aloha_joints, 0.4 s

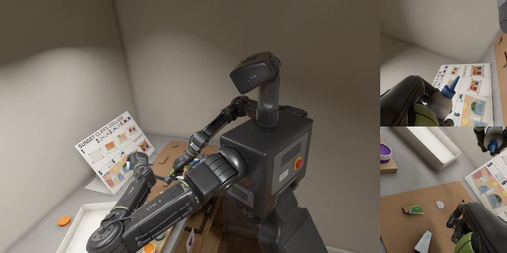R joints 86 17 -105 108 53 -48 47, 401 88 47, 1 -1 -100, 52 85 0, 30, tips 16 16 107, 16 78 108, 6 43 74, -10 40 66, -21 39 60. L joints 28 80 -44 132 -5 -33 49, 491 267 176, 74 11 -66, -57 62 -54, 5, tips 15 -34 124, 21 -55 125, 4 -52 124, -13 -50 121, -27 -60 109. Torso joints 452. Base. Camera -343 599 769, 71 -56 -44, -65 -75 -9
[0.490, 1.388, -0.775, 2.311, -0.080, -0.575, 0.861, 0.05, 0.015, -0.034, 0.124, 0.021, -0.055, 0.125, 0.004, -0.052, 0.124, -0.013, -0.050, 0.121, -0.027, -0.060, 0.109, 1.497, 0.293, -1.833, 1.880, 0.926, -0.835, 0.826, 0.31, 0.016, 0.016, 0.107, 0.016, 0.078, 0.108, 0.006, 0.043, 0.074, -0.010, 0.040, 0.066, -0.021, 0.039, 0.060, 0.452, 0.000, 0.000, 0.000]

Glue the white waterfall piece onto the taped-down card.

[0.490, 1.389, -0.774, 2.311, -0.080, -0.574, 0.862, 0.00, 0.015, -0.040, 0.122, 0.021, -0.052, 0.124, 0.004, -0.052, 0.124, -0.012, -0.049, 0.120, -0.026, -0.058, 0.109, 1.469, 0.289, -1.838, 1.881, 0.886, -0.835, 0.847, 0.31, 0.016, 0.016, 0.107, 0.016, 0.078, 0.108, 0.006, 0.043, 0.075, -0.010, 0.040, 0.067, -0.021, 0.039, 0.059, 0.452, 0.000, 0.000, -0.001]
